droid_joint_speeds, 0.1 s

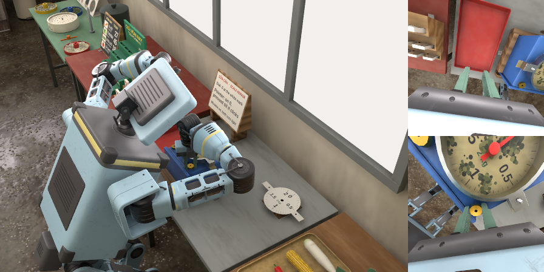R joints 125 18 -83 119 -82 95 -148, 365 -22 178, -1 1 -100, 94 -35 -1, 26. L joints 129 64 -72 117 -75 110 -125, 426 321 265, 1 0 -100, -1 -100 0, 30. Torso joints 354. Base. Camera -245 -1228 1397, 38 68 -62, 86 -50 -2

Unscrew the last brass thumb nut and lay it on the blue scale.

[0.00, 0.00, 0.00, 0.00, 0.00, 0.00, 0.00, 0.68, 0.00, 0.00, 0.00, 0.00, 0.00, 0.00, 0.00, 0.73, 0.000, 0.000, 0.000, 0.00]
